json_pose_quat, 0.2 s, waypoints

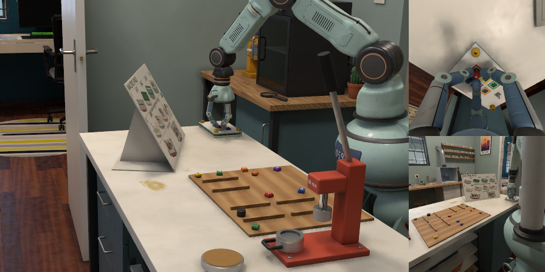R 320 -455 43, -1 0 -100, 25 -97 0, 15, tips 0 -15 146, 13 8 146, -15 8 146. Base. Camera 1094 1587 590, -32 -91 -26, -95 32 2
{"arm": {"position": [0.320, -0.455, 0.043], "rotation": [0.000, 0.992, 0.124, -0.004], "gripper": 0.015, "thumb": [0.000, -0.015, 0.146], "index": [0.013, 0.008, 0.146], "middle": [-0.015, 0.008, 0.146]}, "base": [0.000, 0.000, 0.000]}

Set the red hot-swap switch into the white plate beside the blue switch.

{"arm": {"position": [0.320, -0.455, 0.037], "rotation": [0.000, 0.993, 0.120, -0.004], "gripper": 0.001, "thumb": [0.000, -0.012, 0.145], "index": [0.010, 0.005, 0.145], "middle": [-0.010, 0.005, 0.144]}}
